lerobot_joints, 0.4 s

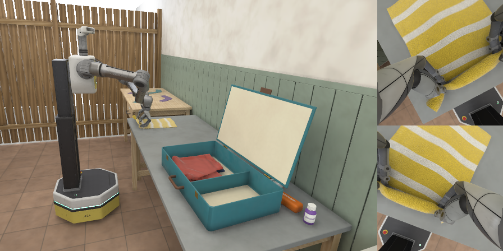R joints 76 41 -110 109 76 -49 96, 476 -84 29, -67 16 -72, 72 -7 -69, 4, tips 17 43 133, 19 63 134, 6 63 134, -12 60 132. L joints 56 42 -82 107 70 -72 82, 481 90 28, -69 -11 -72, -72 -1 70, 0, tips 17 -40 135, 26 -55 136, 4 -55 136, -11 -51 131. Torso joints 791. Base. Camera 185 -2140 685, 32 90 -30, 95 -32 5
{"right_j1.pos": 76.4, "right_j2.pos": 41.0, "right_j3.pos": -109.5, "right_j4.pos": 109.4, "right_j5.pos": 75.7, "right_j6.pos": -49.1, "right_j7.pos": 95.9, "right_grip.pos": 4, "right_thumb_x.pos": 17.4, "right_thumb_y.pos": 43.2, "right_thumb_z.pos": 133.4, "right_index_x.pos": 18.8, "right_index_y.pos": 63.2, "right_index_z.pos": 133.7, "right_middle_x.pos": 5.8, "right_middle_y.pos": 63.1, "right_middle_z.pos": 134.0, "right_ring_x.pos": -11.5, "right_ring_y.pos": 60.1, "right_ring_z.pos": 131.7, "left_j1.pos": 56.3, "left_j2.pos": 41.6, "left_j3.pos": -82.5, "left_j4.pos": 107.1, "left_j5.pos": 69.6, "left_j6.pos": -71.8, "left_j7.pos": 82.1, "left_grip.pos": 0, "left_thumb_x.pos": 16.7, "left_thumb_y.pos": -39.8, "left_thumb_z.pos": 134.6, "left_index_x.pos": 25.6, "left_index_y.pos": -54.9, "left_index_z.pos": 135.9, "left_middle_x.pos": 3.8, "left_middle_y.pos": -54.9, "left_middle_z.pos": 135.5, "left_ring_x.pos": -11.4, "left_ring_y.pos": -51.3, "left_ring_z.pos": 130.9, "t1.pos": 790.9, "forward.pos": 0.0, "left.pos": 0.0, "turn_left.pos": 0.0}

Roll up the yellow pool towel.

{"right_j1.pos": 76.3, "right_j2.pos": 38.6, "right_j3.pos": -106.6, "right_j4.pos": 100.0, "right_j5.pos": 97.3, "right_j6.pos": -52.0, "right_j7.pos": 80.5, "right_grip.pos": 0, "right_thumb_x.pos": 23.4, "right_thumb_y.pos": 83.4, "right_thumb_z.pos": 109.3, "right_index_x.pos": 21.3, "right_index_y.pos": 41.6, "right_index_z.pos": 124.0, "right_middle_x.pos": 5.9, "right_middle_y.pos": 51.2, "right_middle_z.pos": 128.8, "right_ring_x.pos": -11.6, "right_ring_y.pos": 60.2, "right_ring_z.pos": 131.7, "left_j1.pos": 57.9, "left_j2.pos": 38.5, "left_j3.pos": -80.2, "left_j4.pos": 97.1, "left_j5.pos": 83.9, "left_j6.pos": -75.2, "left_j7.pos": 73.9, "left_grip.pos": 0, "left_thumb_x.pos": 23.7, "left_thumb_y.pos": -86.0, "left_thumb_z.pos": 107.6, "left_index_x.pos": 17.6, "left_index_y.pos": -26.9, "left_index_z.pos": 120.9, "left_middle_x.pos": 5.6, "left_middle_y.pos": -40.5, "left_middle_z.pos": 127.4, "left_ring_x.pos": -11.4, "left_ring_y.pos": -52.2, "left_ring_z.pos": 130.9, "t1.pos": 789.4, "forward.pos": 0.1, "left.pos": 0.0, "turn_left.pos": 0.0}
